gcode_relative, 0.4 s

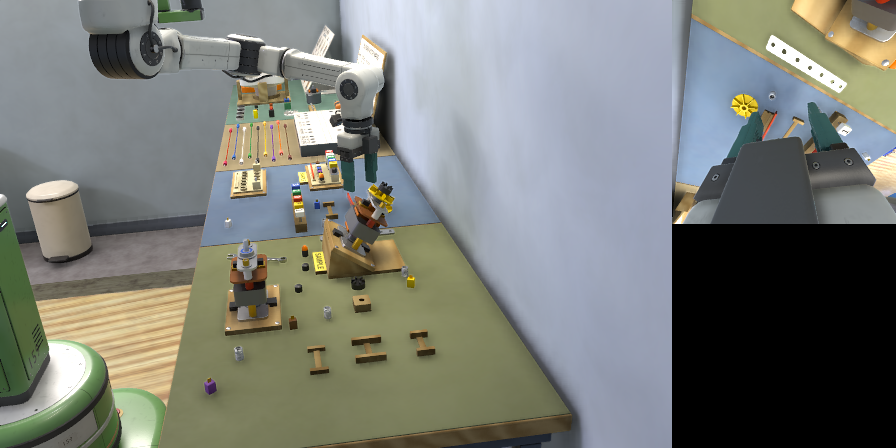R 784 86 109, -1 0 -100, -77 -63 1, 65. Base. Camera 606 -1280 608, 8 91 -40, 99 -11 -6

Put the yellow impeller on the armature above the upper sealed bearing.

G91 G1 X48.7 Y59.3 Z-38.3 A-0.1 B-0.3 C6.1 S65.4
